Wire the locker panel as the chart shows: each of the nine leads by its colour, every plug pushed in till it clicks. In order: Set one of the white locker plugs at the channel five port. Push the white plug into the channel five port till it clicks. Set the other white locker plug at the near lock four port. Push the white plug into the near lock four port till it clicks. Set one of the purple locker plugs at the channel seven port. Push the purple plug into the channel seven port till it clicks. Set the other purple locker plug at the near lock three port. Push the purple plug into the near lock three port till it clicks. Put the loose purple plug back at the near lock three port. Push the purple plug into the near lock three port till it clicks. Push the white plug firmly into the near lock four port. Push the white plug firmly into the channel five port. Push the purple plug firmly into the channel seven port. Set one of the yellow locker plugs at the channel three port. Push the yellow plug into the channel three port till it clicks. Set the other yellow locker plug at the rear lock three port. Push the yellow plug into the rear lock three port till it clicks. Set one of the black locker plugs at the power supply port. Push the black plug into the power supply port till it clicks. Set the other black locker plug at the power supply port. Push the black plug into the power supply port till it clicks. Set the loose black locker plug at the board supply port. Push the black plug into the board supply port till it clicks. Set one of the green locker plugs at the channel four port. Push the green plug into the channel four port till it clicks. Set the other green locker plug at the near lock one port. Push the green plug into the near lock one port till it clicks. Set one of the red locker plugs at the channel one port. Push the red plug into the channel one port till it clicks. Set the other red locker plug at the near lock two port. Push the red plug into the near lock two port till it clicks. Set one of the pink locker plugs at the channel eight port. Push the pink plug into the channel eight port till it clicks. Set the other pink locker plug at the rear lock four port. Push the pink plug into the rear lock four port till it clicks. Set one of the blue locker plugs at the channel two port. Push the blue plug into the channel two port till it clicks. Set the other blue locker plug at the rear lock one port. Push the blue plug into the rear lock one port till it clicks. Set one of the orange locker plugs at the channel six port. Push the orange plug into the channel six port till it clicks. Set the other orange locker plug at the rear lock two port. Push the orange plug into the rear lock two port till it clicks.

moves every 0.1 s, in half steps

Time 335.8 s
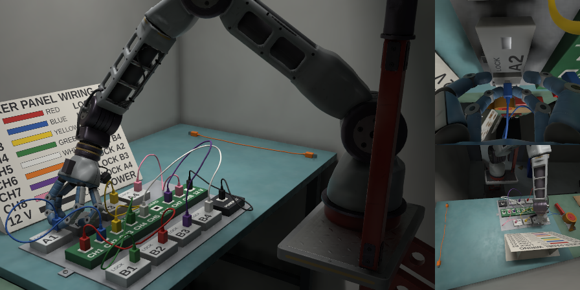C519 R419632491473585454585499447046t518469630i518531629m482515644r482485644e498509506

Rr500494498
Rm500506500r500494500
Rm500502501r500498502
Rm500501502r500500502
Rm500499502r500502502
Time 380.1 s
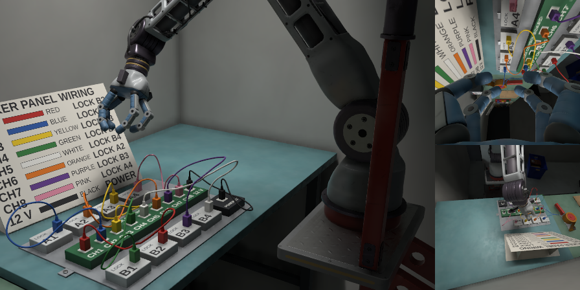C519 R442590534475581447590499457045t518470630i518531629m482520647r482480646e525490523

R510484517
hold
hold
hold
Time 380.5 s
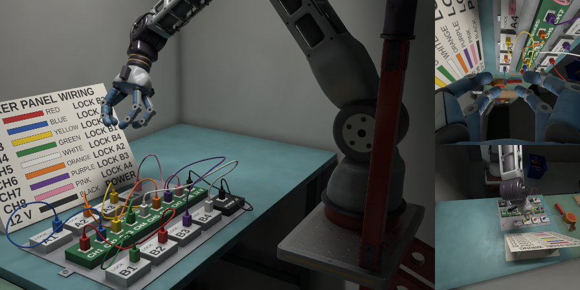C519 R443588535476581446590499457045t518470630i518531629m482520647r482480646e526489524

hold
hold
hold
hold
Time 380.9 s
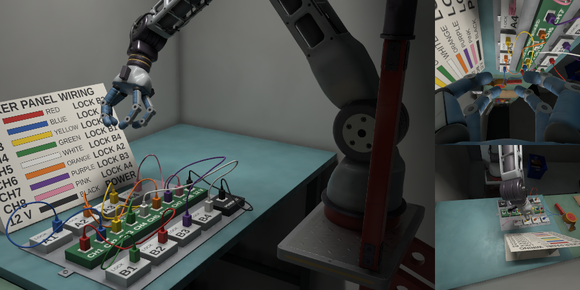C519 R443588535476581446590499457045t518470630i518531629m482520647r482480646e526489524

hold
hold
hold
hold
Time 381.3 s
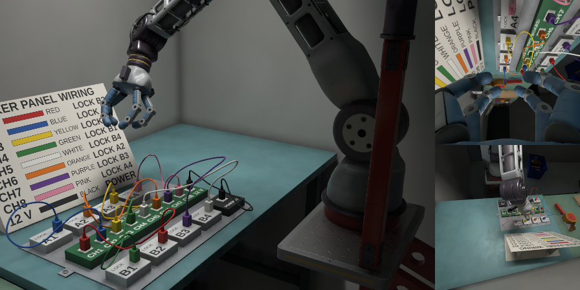C519 R443588535476581446590499457045t518470630i518531629m482520647r482480646e526489524

done
